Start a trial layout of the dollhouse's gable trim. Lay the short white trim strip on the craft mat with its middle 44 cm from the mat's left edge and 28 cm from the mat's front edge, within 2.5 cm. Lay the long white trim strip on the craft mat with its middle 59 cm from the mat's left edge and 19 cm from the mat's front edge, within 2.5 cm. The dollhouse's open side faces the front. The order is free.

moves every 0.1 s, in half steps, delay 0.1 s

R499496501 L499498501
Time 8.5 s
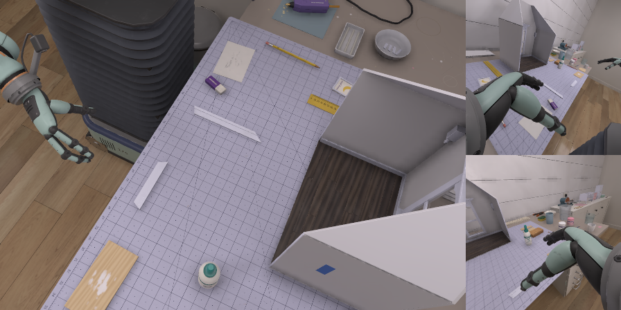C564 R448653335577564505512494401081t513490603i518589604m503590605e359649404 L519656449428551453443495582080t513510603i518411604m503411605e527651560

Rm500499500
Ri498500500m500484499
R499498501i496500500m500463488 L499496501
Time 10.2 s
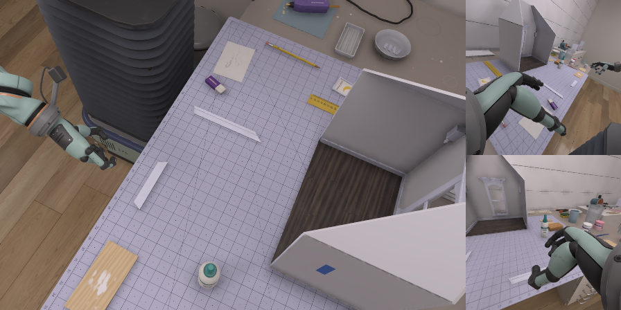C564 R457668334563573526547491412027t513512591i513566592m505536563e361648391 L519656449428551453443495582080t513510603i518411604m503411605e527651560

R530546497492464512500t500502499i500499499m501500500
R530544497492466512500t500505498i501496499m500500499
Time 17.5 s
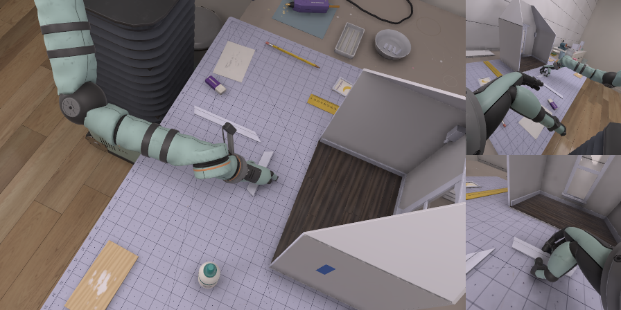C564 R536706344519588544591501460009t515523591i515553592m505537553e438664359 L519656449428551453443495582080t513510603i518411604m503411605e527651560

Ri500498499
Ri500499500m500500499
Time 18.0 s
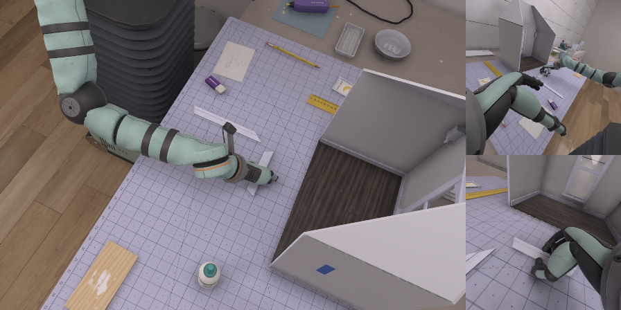C564 R536706344519588544591501460010t515523591i515554592m505537553e437664359 L519656449428551453443495582080t513510603i518411604m503411605e527651560

R496468504500510500500t500497500i500505500m500500501e492502500
R493462507500520500500t499493500i499509499m500499505
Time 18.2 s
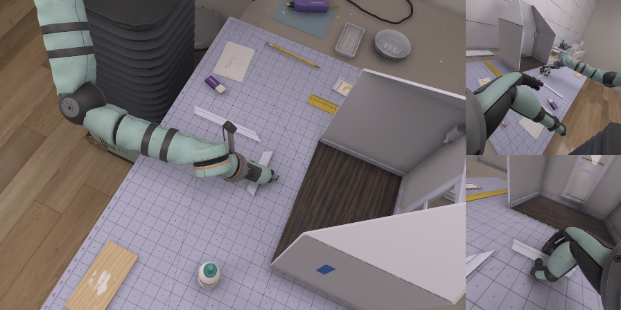C564 R536704344519588544591501460012t515521591i515554592m505537553e437663358 L519656449428551453443495582080t513510603i518411604m503411605e527651560

R488466516500528500500t499495500m500500505
R482472525500534500500t499497500m500500505
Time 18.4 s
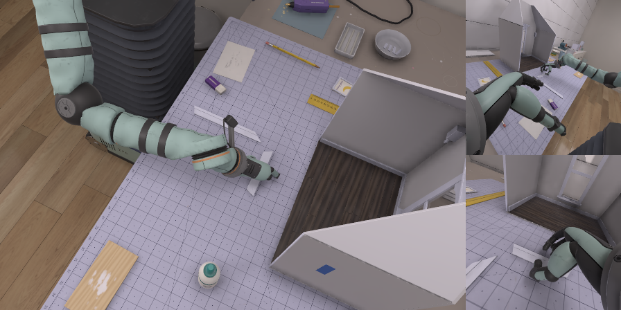C564 R535700344522588542588501453017t515519591i514559592m505537554e435664359 L519656449428551453443495582080t513510603i518411604m503411605e527651560

R479478530500536500500t499499500m500500505
R479486533500538500500
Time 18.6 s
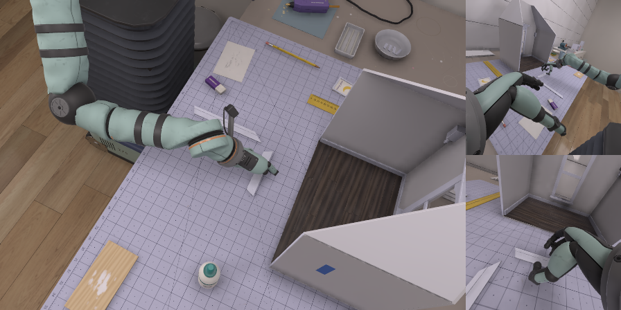C564 R534697347527588539581501442022t514516591i514563591m505537558e431666360 L519656449428551453443495582080t513510603i518411604m503411605e527651560

R478490536500538500500m500500503
R478494536500536500500
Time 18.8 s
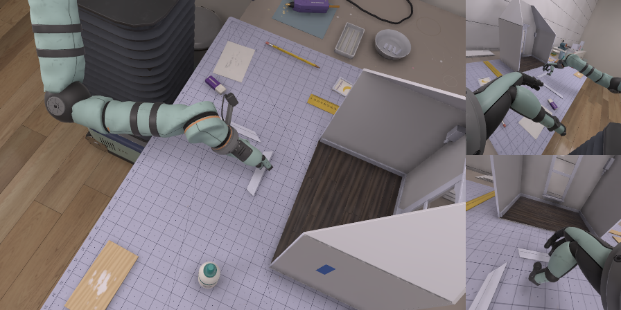C564 R532696350532588534572501431022t514515591i514563591m505537561e428669363 L519656449428551453443495582080t513510603i518411604m503411605e527651560

R477496534500536500500
R477498534500538500500
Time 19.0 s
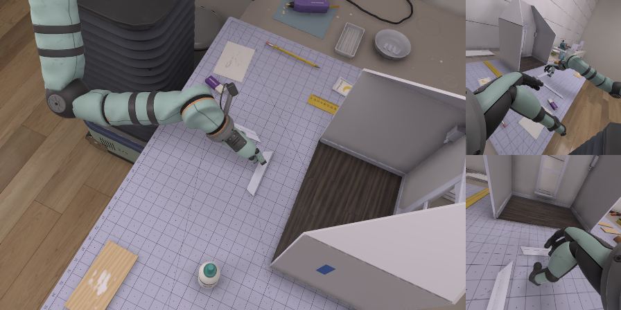C564 R529695354537588529562501421022t514515591i514563591m505537562e426673368 L519656449428551453443495582080t513510603i518411604m503411605e527651560

R477500537500538500500
R477500537500536500500
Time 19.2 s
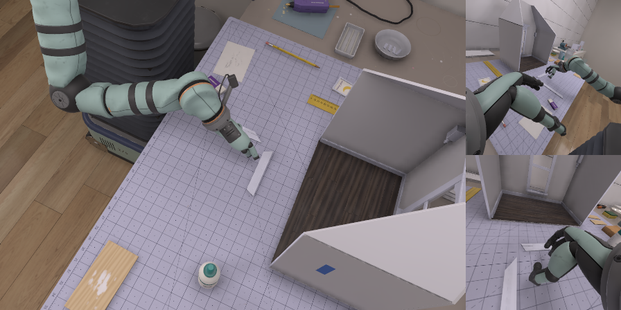C564 R527695357541588524549500413022t514515591i514563591m505537562e426677375 L519656449428551453443495582080t513510603i518411604m503411605e527651560

R477500534500536500500
R478500536500536500500
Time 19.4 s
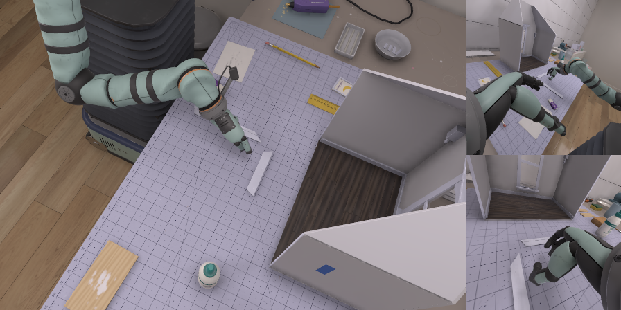C564 R524695361544588518537500407022t514515591i514563591m505537562e426681383 L519656449428551453443495582080t513510603i518411604m503411605e527651560

R478500536499538501500
R478500536499538501500e513512553
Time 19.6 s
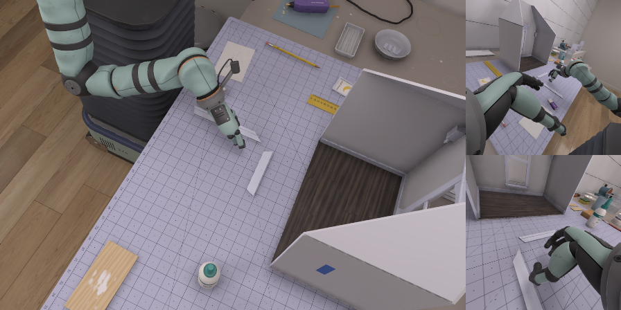C564 R522696364546588511523500403022t514515591i514563591m505537562e427684391 L519656449428551453443495582080t513510603i518411604m503411605e527651560

R478500536500536500500e508504530
R478502536501536501500e510504526
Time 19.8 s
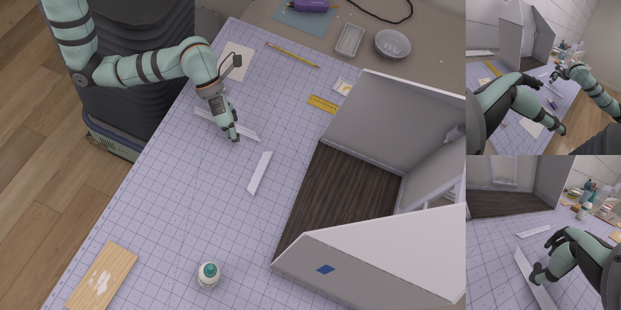C564 R520696368547588504508500400022t514515591i514563591m505537562e428685398 L519656449428551453443495582080t513510603i518411604m503411605e527651560

R479500533501534501500e514504530
R483500529500528500500e515504540
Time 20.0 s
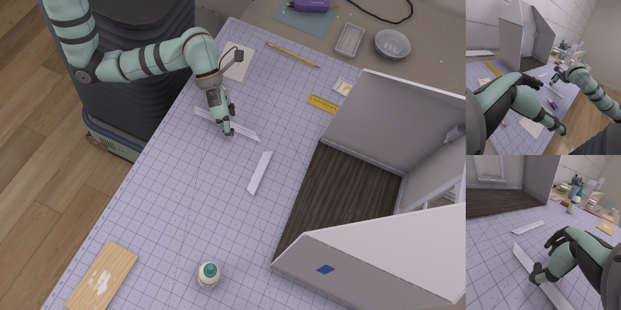C564 R517696372547588498494500400022t514515591i514563591m505537562e429686401 L519656449428551453443495582080t513510603i518411604m503411605e527651560

R491500517500518500500e511502530
R497498506
